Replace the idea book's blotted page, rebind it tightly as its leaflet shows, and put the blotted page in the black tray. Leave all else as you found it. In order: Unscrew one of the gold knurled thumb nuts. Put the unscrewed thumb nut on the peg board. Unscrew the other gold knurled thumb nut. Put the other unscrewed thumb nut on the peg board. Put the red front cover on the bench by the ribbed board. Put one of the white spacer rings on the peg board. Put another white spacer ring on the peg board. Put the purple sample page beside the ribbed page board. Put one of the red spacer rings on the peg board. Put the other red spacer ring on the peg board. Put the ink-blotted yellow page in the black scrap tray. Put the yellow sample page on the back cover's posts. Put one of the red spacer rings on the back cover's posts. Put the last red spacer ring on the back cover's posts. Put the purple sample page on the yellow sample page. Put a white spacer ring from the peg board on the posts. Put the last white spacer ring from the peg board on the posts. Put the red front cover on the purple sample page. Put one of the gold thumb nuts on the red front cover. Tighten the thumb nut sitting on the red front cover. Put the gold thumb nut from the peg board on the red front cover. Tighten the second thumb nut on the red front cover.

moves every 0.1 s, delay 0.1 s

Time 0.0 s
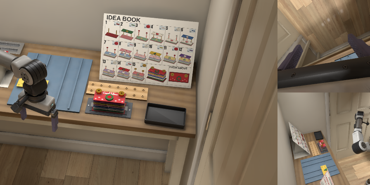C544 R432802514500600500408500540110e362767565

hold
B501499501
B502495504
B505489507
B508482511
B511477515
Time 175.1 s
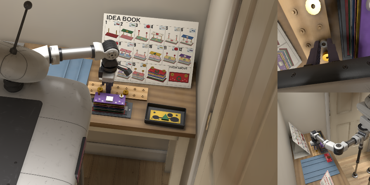C544 R488859617500600500490500400017e404799587

R500483499
R498475496
R496472492
R491469485
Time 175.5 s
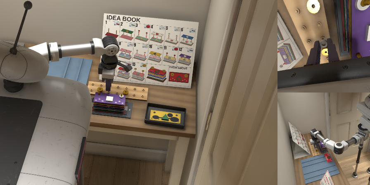C544 R488852616500600500490500400017e403796587

R487468477
R483472472e479490492
R482478470e477493491
R485487474
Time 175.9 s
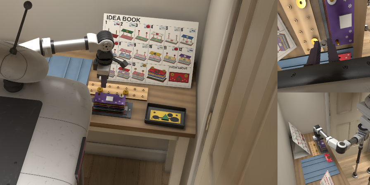C544 R483839607500600501490501400017e397790584

R489495480
R494504489
R498510496
R500512500
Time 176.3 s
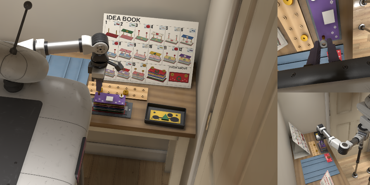C544 R479838600500600500490500400017e391789582

R500512500
R500510500
R500507500
R500504501
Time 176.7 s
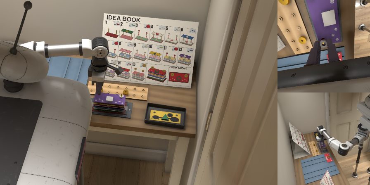C544 R479843600500600500490500400017e391791582

hold
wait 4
R500501500
R500503500
R500505500
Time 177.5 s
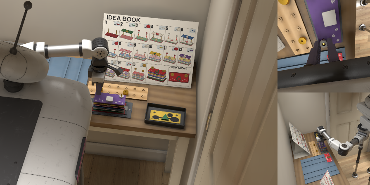C544 R479843600500600500490500400017e391791582

R500506500
R500505500
R500505500
R500504500
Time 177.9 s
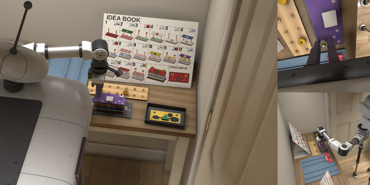C544 R479846600500600500490500400017e391792582

hold
hold
hold
R500500500500500500511
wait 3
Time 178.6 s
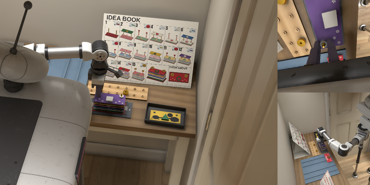C544 R479847600500600500490500400017e391793582

hold
hold
R500494500
R500483500
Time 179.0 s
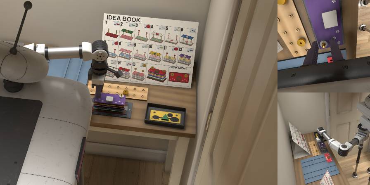C544 R479847600500600500490500400028e391793582

R493480500500500500540
R479488499500500500540
R465498499500500500540
R456504498500500500540
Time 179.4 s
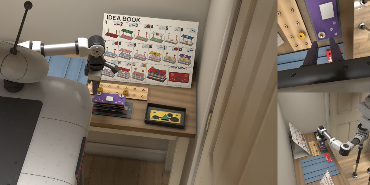C544 R473841600500600500490500400030e388790580

R453507498500500500536
R452510498
R453513498
R455517498
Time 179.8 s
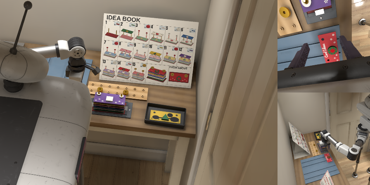C544 R454844599500600500490500400074e371792570

R463520499
R475520499
R487516500e490512491
R495508500
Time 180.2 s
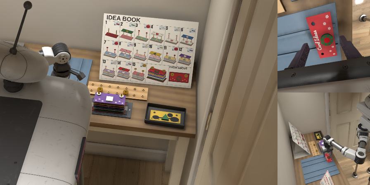C544 R441852598500600500490500400074e360797560

hold
hold
hold
R500508500
R500516501
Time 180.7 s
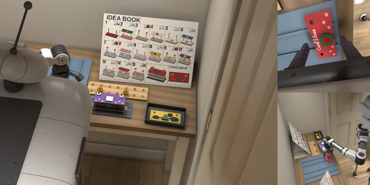C544 R440853598500600500490500400074e359799559

R500517501
R500512501
R500507500
hold
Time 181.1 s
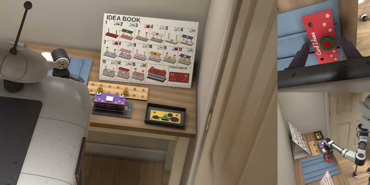C544 R441858598500600500490500400074e359802559

hold
R500499500500499500476
hold
R500500500
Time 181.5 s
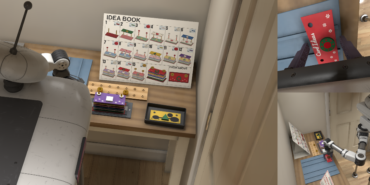C544 R441859598500600500491500400073e359802559

hold
hold
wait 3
R500497500
R501492500
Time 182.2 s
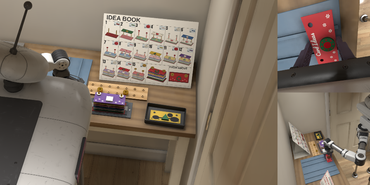C544 R441859598500600500491500400057e359802559

R505479499
R511467499
R524462498
R536465497
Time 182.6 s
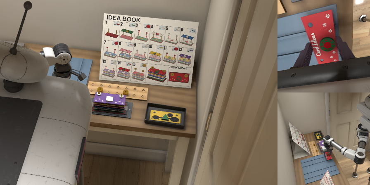C544 R443849598500600500491500400057e360798561

R546473496
R551480496
R554486496
R554491495
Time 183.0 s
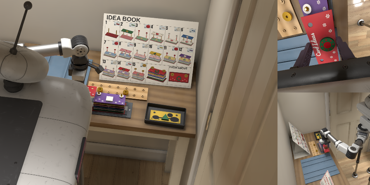C544 R462839597500600500491500400057e374790572

R554495495e546495524
R552498496e546498521
R544502497e540500516
R533505497
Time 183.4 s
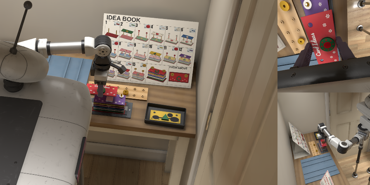C544 R484837595499600500491500400057e393787582

R517509498
R506511499
R500512500
R500511501
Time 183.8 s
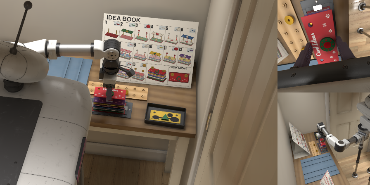C544 R490841595500600500491500400057e401788585

R500510501
R500507500
R500504500
hold
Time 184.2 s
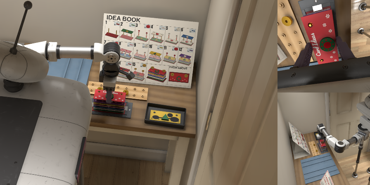C544 R490844595500600500491500400057e401790585

R500500500
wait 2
R500500500
R500501500500501500500
R500502500
R500503500
R500503500
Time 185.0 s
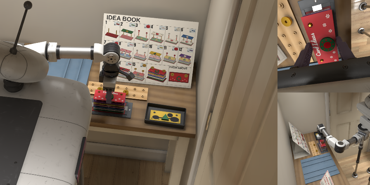C544 R490845595500600500490500400057e401790585

R500503500
R500502500
hold
hold
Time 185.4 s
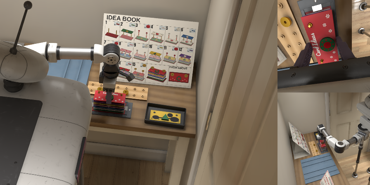C544 R490846595500600500490500400057e401791585

R500500500500500500513
hold
hold
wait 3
R500498500
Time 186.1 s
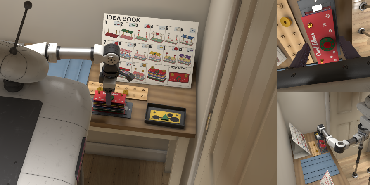C544 R490846595500600500490500400070e401791585

R500490500
R499481501500500500464
R496479508
R492481517
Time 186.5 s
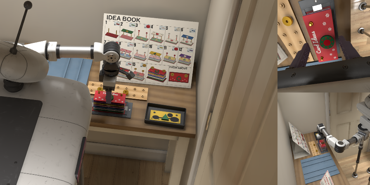C544 R490842595500600500490500400070e401789585

R487486528
R483490535
R481498538
R482507537
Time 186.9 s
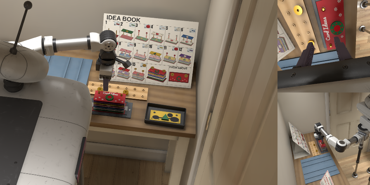C544 R485836605500600500490500400042e398787584

R486520530
R491530520
R495532510
R499527503
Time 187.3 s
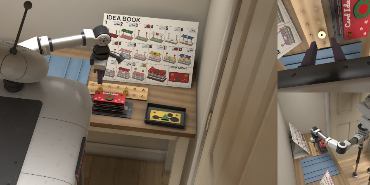C544 R479843617500600500490500400034e396791584

R500520500
R501514499
R500507500
hold
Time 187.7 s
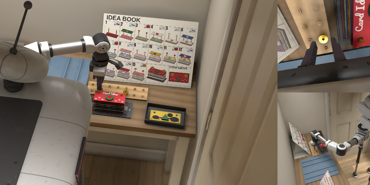C544 R479852618500600500490500400034e395795584

R500500500
hold
R500502500
R500508500
R501515501
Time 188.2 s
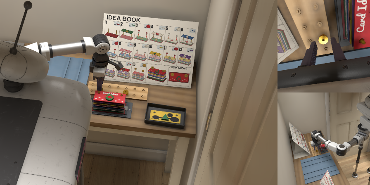C544 R479852618500600500490500400034e395795584

R501516501
R500512500
R500506500
hold
